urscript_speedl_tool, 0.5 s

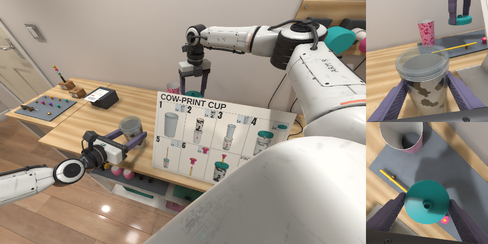R 49 377 550, 0 100 0, 95 0 33, 91. L -204 431 361, 37 37 85, 92 0 -40, 78. Base. Head -35 46. Camera 1349, 0 72 70, 100 0 0

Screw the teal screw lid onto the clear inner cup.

speedl(in_tool([-0.015, -0.233, -0.135, -0.01, 0.01, -0.39]), a=5) # right
rq_move(116) # right
speedl(in_tool([0.000, 0.000, 0.000, 0.00, 0.00, 0.00]), a=5) # left
rq_move(146) # left
set_base([0.000, 0.000, 0.000])
set_head([0.00, 0.00])
